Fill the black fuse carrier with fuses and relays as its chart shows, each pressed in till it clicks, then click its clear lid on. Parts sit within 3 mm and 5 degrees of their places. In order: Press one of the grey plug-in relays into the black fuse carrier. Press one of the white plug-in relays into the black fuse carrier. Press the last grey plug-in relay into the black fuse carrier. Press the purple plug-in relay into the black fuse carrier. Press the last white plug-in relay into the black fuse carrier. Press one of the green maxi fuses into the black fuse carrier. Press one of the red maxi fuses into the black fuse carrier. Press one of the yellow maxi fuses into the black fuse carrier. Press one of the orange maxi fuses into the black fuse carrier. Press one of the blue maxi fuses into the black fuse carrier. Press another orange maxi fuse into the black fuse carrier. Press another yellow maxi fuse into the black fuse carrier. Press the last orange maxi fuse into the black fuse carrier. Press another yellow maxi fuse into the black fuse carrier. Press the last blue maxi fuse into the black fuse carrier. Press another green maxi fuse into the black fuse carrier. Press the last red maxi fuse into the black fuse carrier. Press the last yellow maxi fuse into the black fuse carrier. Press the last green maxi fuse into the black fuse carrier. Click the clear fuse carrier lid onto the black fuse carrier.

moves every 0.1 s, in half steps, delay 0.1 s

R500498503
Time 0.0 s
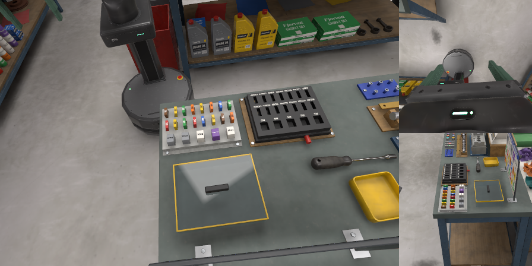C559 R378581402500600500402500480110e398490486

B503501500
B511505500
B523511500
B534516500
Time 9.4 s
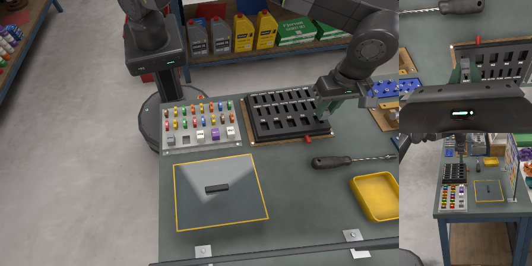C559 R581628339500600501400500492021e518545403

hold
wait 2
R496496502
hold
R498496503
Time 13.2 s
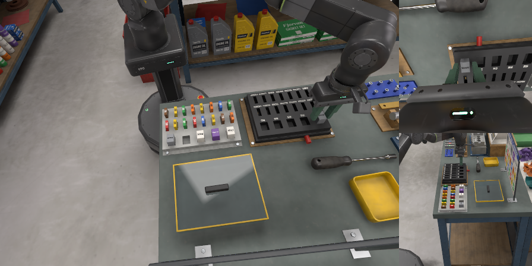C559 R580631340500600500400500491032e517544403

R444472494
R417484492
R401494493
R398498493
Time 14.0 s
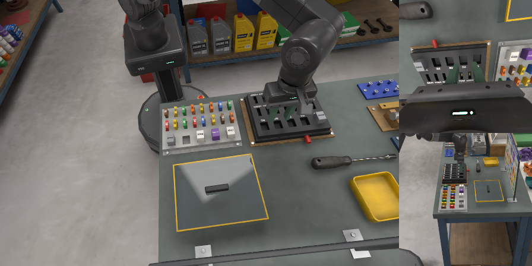C559 R543627336500600500400500491032e496521402

R401498493
R407502492
R420510495
R440516495
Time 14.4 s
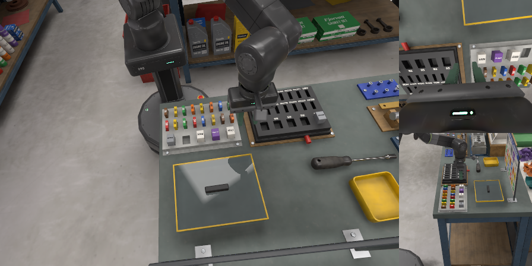C559 R522627334500600500400500491032e486515401

R461520497
R480518499
R492514501
hold
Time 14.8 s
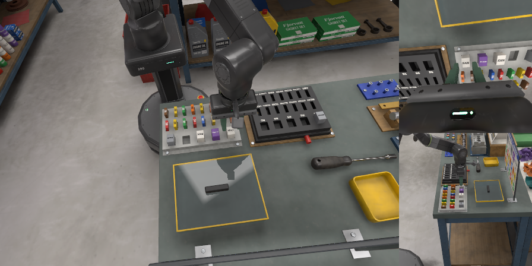C559 R515632333500600500400500491032e484516399

hold
hold
R499508502
R499520502500502500500
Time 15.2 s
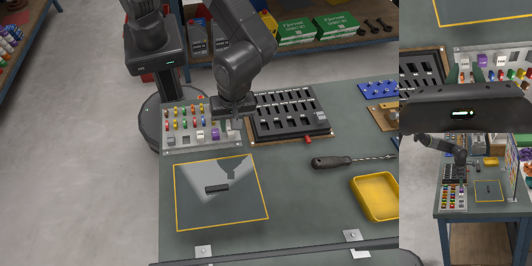C559 R515633333500600500400500491032e485516399

R499522502
R499518502
R499510502
R499504502
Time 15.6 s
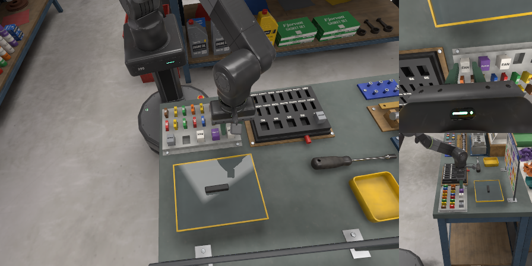C559 R515637333500600500400500491032e486518398

hold
R497500500500500500468
hold
hold
hold
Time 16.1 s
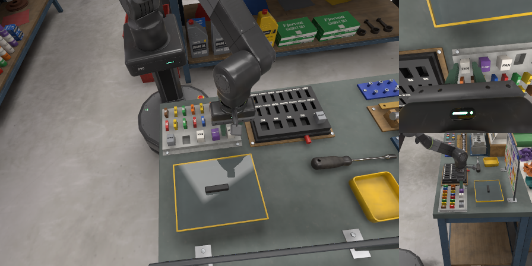C559 R515638333500600500400500491022e486519397

hold
hold
R499496502
R499488502
R498476503
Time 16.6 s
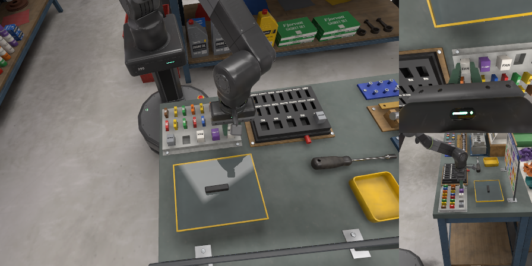C559 R515637333500600500400500491021e486518398

R498458503
R503440502
R526432503
R552436506
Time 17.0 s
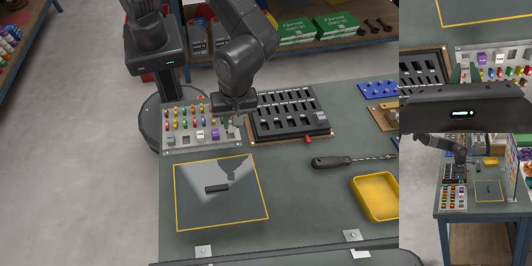C559 R518625334500600500400500491021e484514402

R579458509
R595484512
R601498511
R601498511
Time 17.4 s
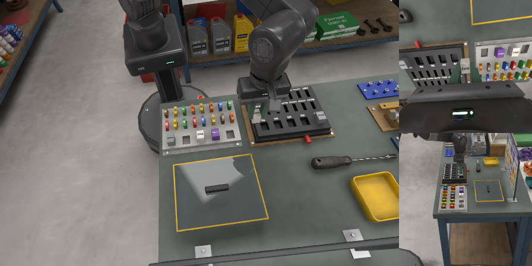C559 R538620335499600500400499492021e493518404

R601498511
R599498510
R594502511
R584508510
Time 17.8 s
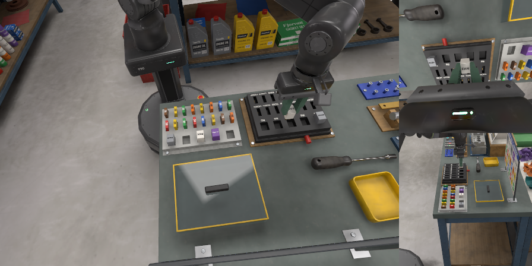C559 R560620338499600500400499491021e505528404

R563520507
R540530504
R518526504
R503516502
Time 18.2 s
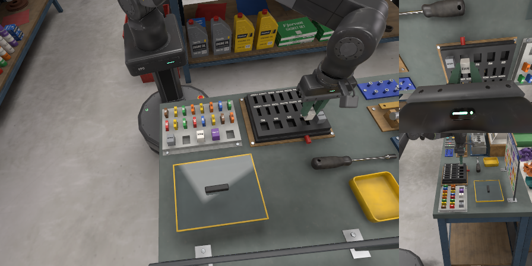C559 R571626338499600500400499491021e512536403

R498508503
hold
R499498502
hold
R497498500
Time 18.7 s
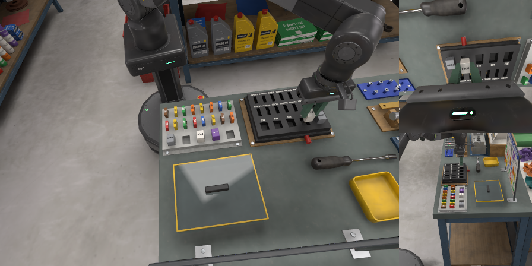C559 R571627339499600500400500491021e512537403

R497504500
R497510500
R499514502
R498514503
R498516503
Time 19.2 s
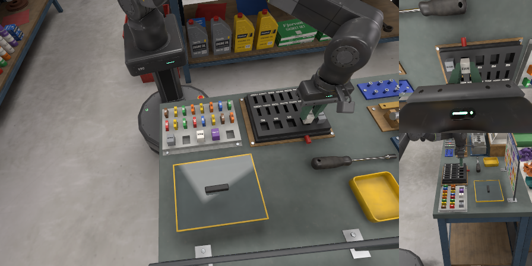C559 R571630338499600500400499491021e513538402

R498522503
R498528503
R498528503
R498530503
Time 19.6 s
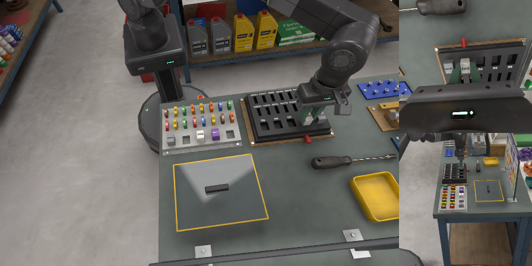C559 R571632338500600500400500491021e513539402

R498524503
R498510503
R498500503
R498498503
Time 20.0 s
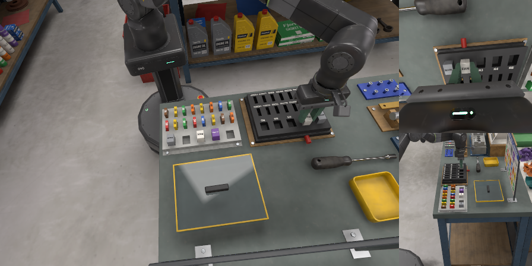C559 R571633338500600500400500491021e513539402

hold
hold
R498496503500500500511
hold
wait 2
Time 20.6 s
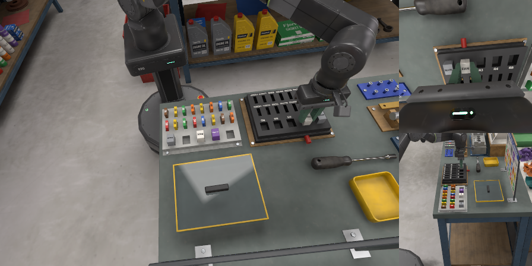C559 R571633338499600500400499491021e513539402

hold
R497498500
R497494500
R497484500
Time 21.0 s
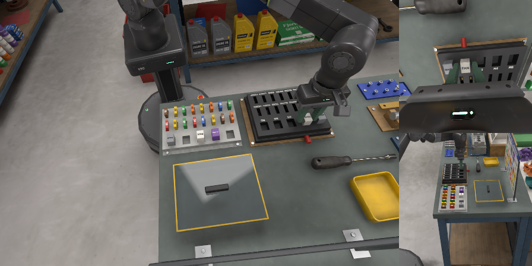C559 R571633339499600500400499491032e513539402

R487474500
R468470498
R441474497
R415486494
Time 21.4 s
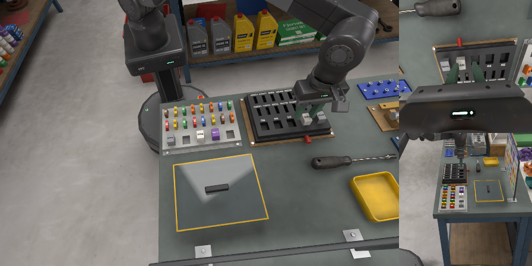C559 R564627338499600500400499491032e508532403

R399494491
R397498492
R395498493500500500500
R394498492
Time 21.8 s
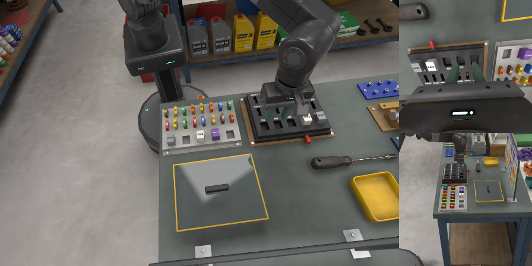C559 R542627336500600500400500491032e496522402

R394498492
R394498492
R394498492
R395498491
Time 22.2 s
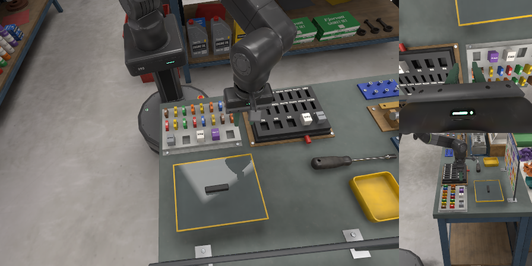C559 R518627334500600500400500491032e484514402

R395498493
R395498493
R395496491
R395498491
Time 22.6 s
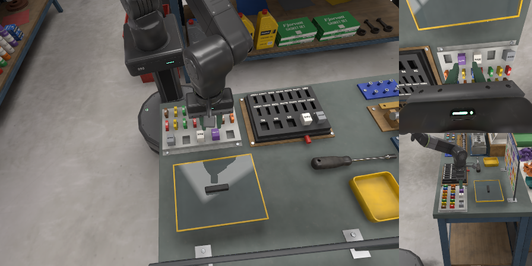C559 R495627332500600500400500491032e473510400

R398500493
R404504495
R420508495
R440518495
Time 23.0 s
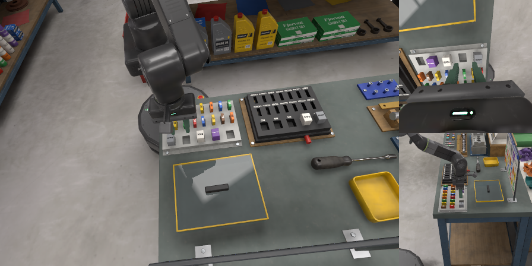C559 R475628330500600500400500491032e464508399

R461522497
R480520499
R493512502
hold
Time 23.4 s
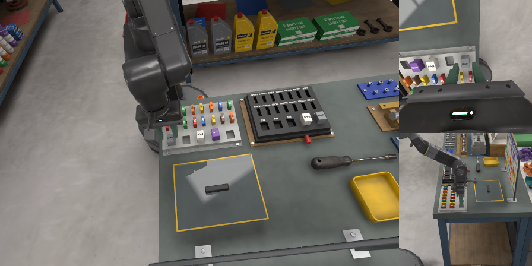C559 R469632329500600500400500491032e462509396

hold
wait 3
R502500501
hold
hold
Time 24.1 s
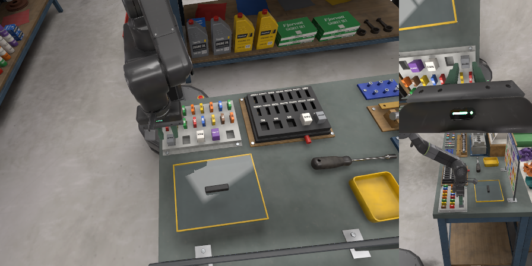C559 R470632329500600500400500491032e462509396

hold
R499510502
R499520502
R500522500
R499518502
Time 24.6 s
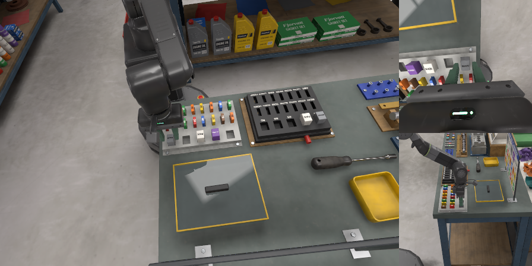C559 R470636329500600500400500491032e463511394

R500512503
R500506503
hold
hold
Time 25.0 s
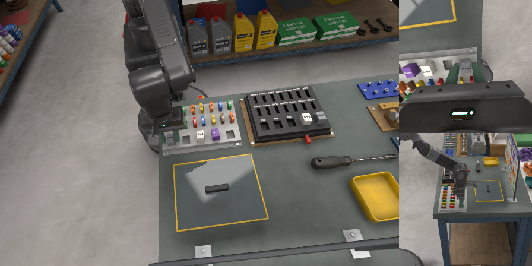C559 R470638329500600500400500491032e463512393

R499498502500500500468
hold
hold
hold
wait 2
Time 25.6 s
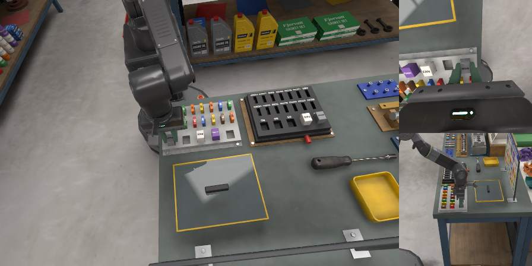C559 R470638329500600500400500491021e463512393

R499496502
R499488502
R499478502
R499458502
R504440501
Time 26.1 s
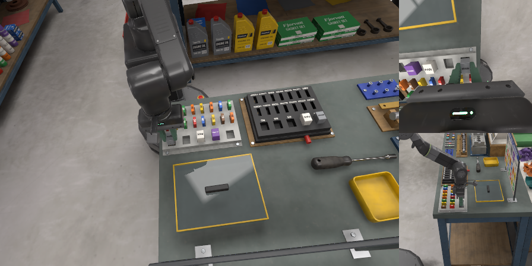C559 R469633329500600500400500491021e462510396

R527432504
R556436506
R582460509
R599484510
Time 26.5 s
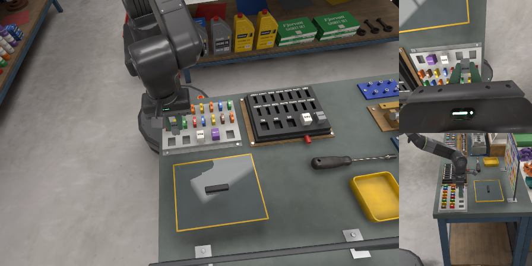C559 R481620330499600500400499492021e465506403

R604496511
R602498513
R602498513
R604498511
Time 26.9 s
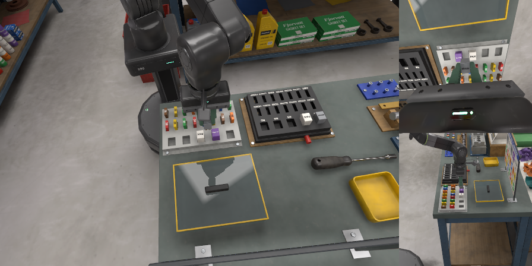C559 R504620333499600500400499492021e476509404

R602498510
R602500510
R601500511
R601498511
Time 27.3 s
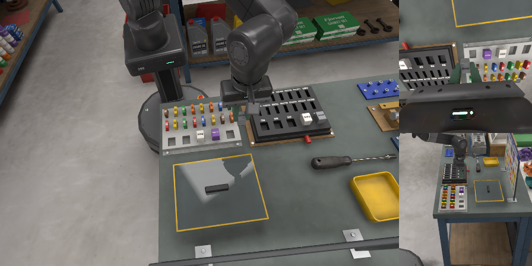C559 R528620335499600500400499491021e488515404

R602498510
R601498511
R595502512
R585508509
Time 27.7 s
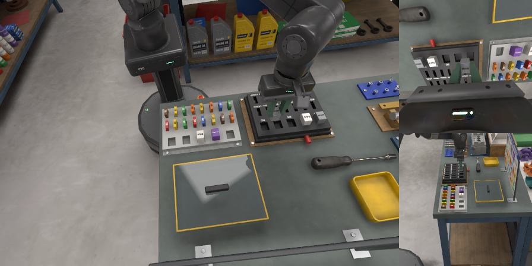C559 R550620337499600500400499492021e500523404

R563520507
R542528505
R518526504
R503518502
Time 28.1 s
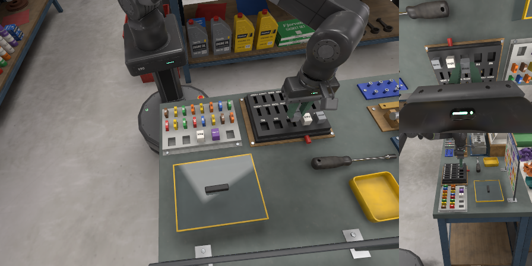C559 R561626338499600500400499491021e506531403

R499508502
hold
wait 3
R496498502
R494498501
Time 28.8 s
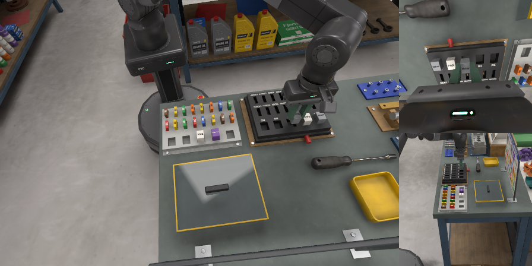C559 R561627338499600500400500491021e507531403

hold
hold
hold
R498502503
R498510503
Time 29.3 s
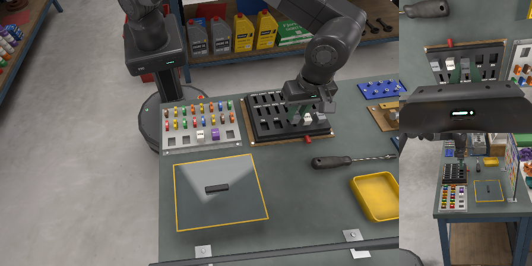C559 R561628338500600500400500491021e507531403

R498514503
R499516502
R498516503
R498522503
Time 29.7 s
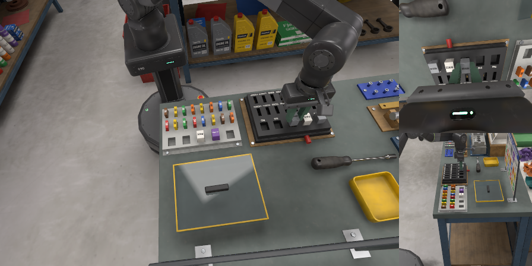C559 R561631338500600500400500491021e507532402

R498528503
R496530502
hold
hold
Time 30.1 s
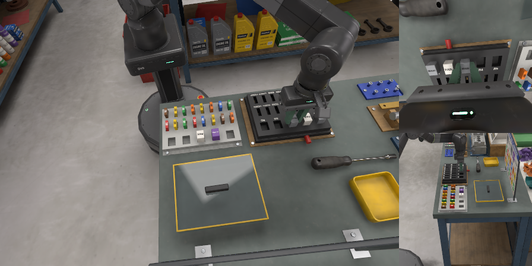C559 R561633338500600500400500491021e508533402

R498510503
R498500503
R498498503
hold
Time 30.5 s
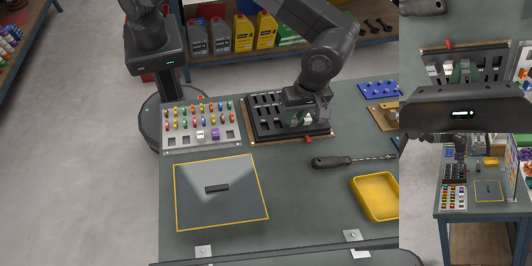C559 R561633338500600500400500491021e508533402

hold
R496498502500500500511
hold
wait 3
R499496502
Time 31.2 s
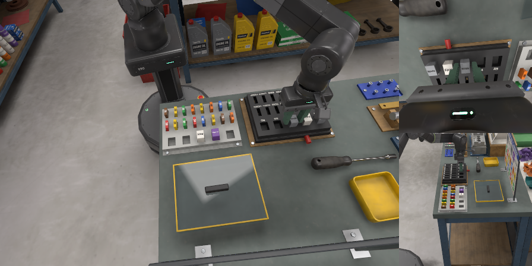C559 R561633338499600500400499491032e508533402

R499492502
R499482502
R487474500
R466470498
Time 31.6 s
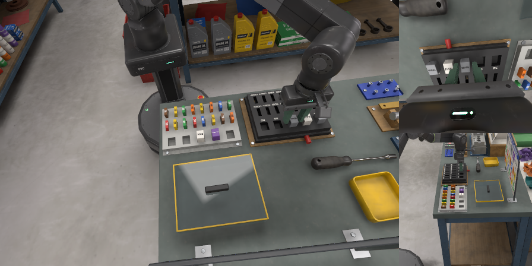C559 R561631338499600500400499491032e507531402

R438474494
R412486491
R398496493
R394498492
